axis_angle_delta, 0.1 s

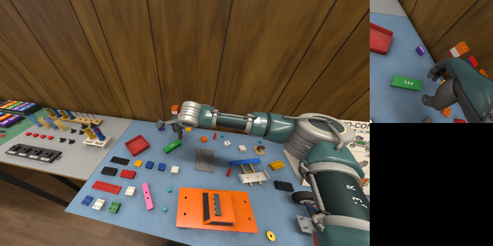R 533 137 943, 0 1 -100, 83 55 1, 40, tips 14 19 124, 24 74 125, 6 74 125, -10 41 66, -21 39 59. Base. Camera 136 17 1393, 72 15 -68, 21 -98 0

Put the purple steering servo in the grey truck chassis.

position: 0.0 0.0 0.0; gripper: 4.0; thumb: 0.0 0.0 0.0; index: 0.0 0.0 0.0; middle: 0.0 0.0 0.0; ring: 0.0 0.0 -0.1; little: 0.0 0.0 -0.1
base: 0.6 4.3 0.5
